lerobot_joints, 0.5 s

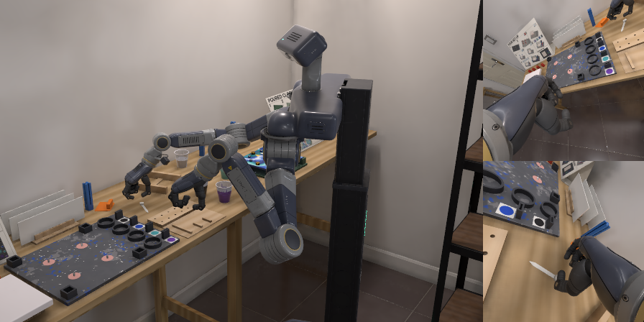R joints 7 66 -61 42 64 -54 -18, 674 -11 35, 0 0 -100, 72 69 0, 15, tips 17 26 106, 17 68 108, 6 43 74, -10 40 66, -21 39 59. L joints 98 56 -47 127 74 -105 7, 322 381 220, 0 0 -100, -100 0 0, 15, tips 17 -26 107, 17 -68 108, 6 -44 74, -10 -40 66, -21 -39 60. Torso joints 566. Base. Camera -195 1729 934, 24 -90 -36, -97 -26 0
{"right_j1.pos": 7.2, "right_j2.pos": 65.6, "right_j3.pos": -61.0, "right_j4.pos": 42.4, "right_j5.pos": 63.8, "right_j6.pos": -53.7, "right_j7.pos": -18.4, "right_grip.pos": 15, "right_thumb_x.pos": 17.1, "right_thumb_y.pos": 25.9, "right_thumb_z.pos": 106.5, "right_index_x.pos": 17.3, "right_index_y.pos": 68.1, "right_index_z.pos": 107.5, "right_middle_x.pos": 6.2, "right_middle_y.pos": 43.2, "right_middle_z.pos": 73.9, "right_ring_x.pos": -9.7, "right_ring_y.pos": 39.8, "right_ring_z.pos": 65.5, "right_little_x.pos": -21.1, "right_little_y.pos": 39.2, "right_little_z.pos": 59.4, "left_j1.pos": 98.2, "left_j2.pos": 56.5, "left_j3.pos": -46.5, "left_j4.pos": 126.9, "left_j5.pos": 74.3, "left_j6.pos": -105.4, "left_j7.pos": 6.9, "left_grip.pos": 16, "left_thumb_x.pos": 17.5, "left_thumb_y.pos": -25.9, "left_thumb_z.pos": 106.6, "left_index_x.pos": 17.1, "left_index_y.pos": -68.3, "left_index_z.pos": 107.6, "left_middle_x.pos": 6.3, "left_middle_y.pos": -43.6, "left_middle_z.pos": 73.8, "left_ring_x.pos": -9.5, "left_ring_y.pos": -40.0, "left_ring_z.pos": 65.8, "left_little_x.pos": -20.9, "left_little_y.pos": -38.8, "left_little_z.pos": 59.7, "t1.pos": 565.7, "forward.pos": 0.0, "left.pos": 0.0, "turn_left.pos": 0.0}

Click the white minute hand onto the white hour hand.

{"right_j1.pos": 10.3, "right_j2.pos": 62.1, "right_j3.pos": -63.7, "right_j4.pos": 43.7, "right_j5.pos": 61.9, "right_j6.pos": -50.0, "right_j7.pos": -15.7, "right_grip.pos": 16, "right_thumb_x.pos": 16.8, "right_thumb_y.pos": 25.8, "right_thumb_z.pos": 106.6, "right_index_x.pos": 17.4, "right_index_y.pos": 68.0, "right_index_z.pos": 107.5, "right_middle_x.pos": 6.2, "right_middle_y.pos": 43.2, "right_middle_z.pos": 74.0, "right_ring_x.pos": -9.7, "right_ring_y.pos": 39.8, "right_ring_z.pos": 65.6, "right_little_x.pos": -21.0, "right_little_y.pos": 39.0, "right_little_z.pos": 58.9, "left_j1.pos": 98.2, "left_j2.pos": 56.5, "left_j3.pos": -46.5, "left_j4.pos": 126.8, "left_j5.pos": 74.3, "left_j6.pos": -105.4, "left_j7.pos": 6.9, "left_grip.pos": 16, "left_thumb_x.pos": 17.4, "left_thumb_y.pos": -25.6, "left_thumb_z.pos": 106.6, "left_index_x.pos": 17.1, "left_index_y.pos": -68.3, "left_index_z.pos": 107.5, "left_middle_x.pos": 6.3, "left_middle_y.pos": -43.8, "left_middle_z.pos": 73.3, "left_ring_x.pos": -9.6, "left_ring_y.pos": -39.9, "left_ring_z.pos": 65.7, "left_little_x.pos": -20.6, "left_little_y.pos": -38.8, "left_little_z.pos": 59.7, "t1.pos": 565.5, "forward.pos": -0.1, "left.pos": -0.1, "turn_left.pos": 0.0}
